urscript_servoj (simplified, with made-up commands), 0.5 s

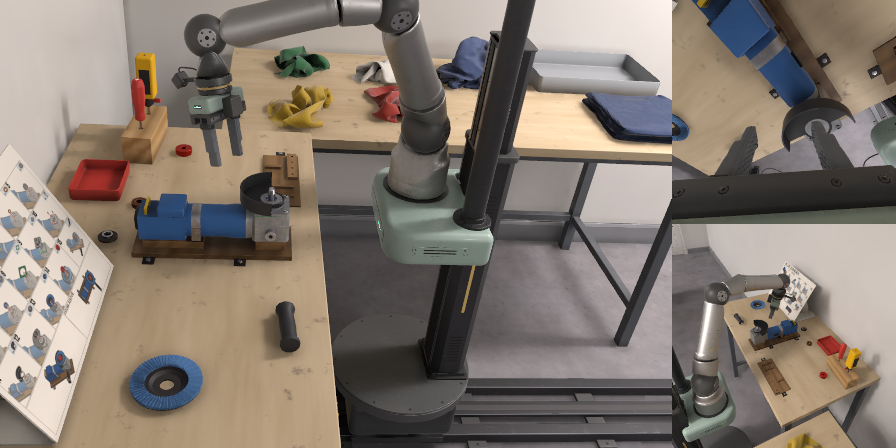R joints -53 28 -41 82 32 84 42, 492 279 210, -17 21 -96, -54 -84 -9, 59. Torso joints 452. Camera 418 1464 847, -11 -83 -55, -99 7 8
servoj([-0.9274, 0.4861, -0.7074, 1.4378, 0.5647, 1.4656, 0.7247])
rq_move(119)
set_torso([0.452])

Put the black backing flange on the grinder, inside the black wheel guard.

servoj([-0.6311, 0.6739, -0.6976, 1.1372, 0.9083, 1.5494, 0.9401])
rq_move(134)
